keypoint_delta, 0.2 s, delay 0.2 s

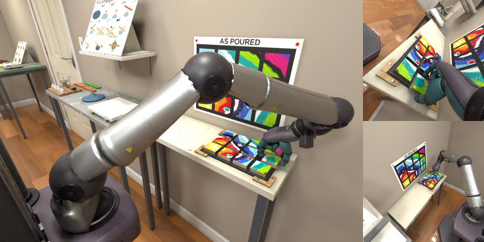R 294 409 527, 8 99 12, -75 -2 66, 38, tips 16 10 125, 15 82 125, 6 44 70, -10 40 61, -21 39 56. Base. Camera 437, -1 45 89, 100 2 0

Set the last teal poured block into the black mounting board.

R503496497479505519479491518t499500500i500500500m500500504r500500503l500500502 B500500500
